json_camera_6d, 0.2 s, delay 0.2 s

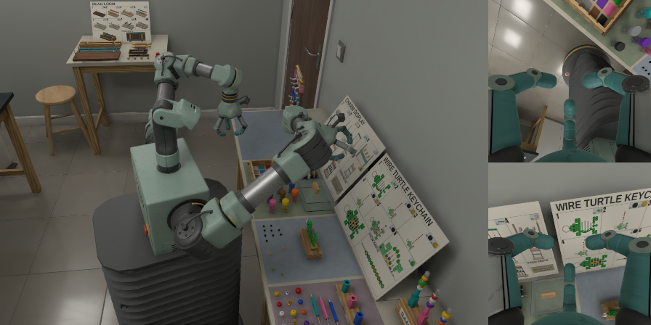R 365 -41 1325, 85 41 33, -28 88 -39, 47, tips 0 -32 133, 27 16 132, -28 16 132. L -58 -116 1521, -3 80 60, 95 21 -23, 40, tips 0 28 133, 24 -14 132, -24 -14 132. Base. Camera 1867, 3 -79 -61
{"right": {"position": [0.365, -0.041, 1.325], "rotation": [0.446, -0.236, -0.863, -0.281, 0.879, -0.385], "gripper": 0.047, "thumb": [0.000, -0.032, 0.133], "index": [0.027, 0.016, 0.132], "middle": [-0.028, 0.016, 0.132]}, "left": {"position": [-0.058, -0.116, 1.521], "rotation": [0.313, -0.566, 0.763, 0.949, 0.214, -0.231], "gripper": 0.040, "thumb": [0.000, 0.028, 0.133], "index": [0.024, -0.014, 0.132], "middle": [-0.024, -0.014, 0.132]}, "base": [0.000, 0.000, 0.000]}

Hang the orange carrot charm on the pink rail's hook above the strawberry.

{"right": {"position": [0.364, -0.041, 1.325], "rotation": [0.446, -0.236, -0.863, -0.281, 0.879, -0.385], "gripper": 0.047, "thumb": [0.000, -0.032, 0.133], "index": [0.027, 0.016, 0.132], "middle": [-0.027, 0.016, 0.132]}, "left": {"position": [-0.058, -0.116, 1.521], "rotation": [0.313, -0.566, 0.763, 0.949, 0.213, -0.232], "gripper": 0.040, "thumb": [0.000, 0.028, 0.133], "index": [0.025, -0.014, 0.133], "middle": [-0.024, -0.015, 0.132]}, "base": [-0.012, -0.081, 0.000]}
